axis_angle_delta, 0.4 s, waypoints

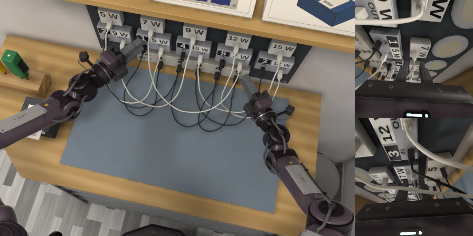R 707 -177 175, 82 57 0, 0 0 -100, 27. L 700 166 275, 82 -58 0, 0 0 100, 27. Base. Camera 149 -69 1202, 35 7 -93, 21 -98 0

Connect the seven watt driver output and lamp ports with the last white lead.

right position: -15.7 -2.5 1.7; rotation: -0.99 -0.09 -0.10 12.8
left position: -15.0 2.5 1.1; rotation: 0.98 -0.15 0.12 13.0
base: 0.0 0.0 0.0
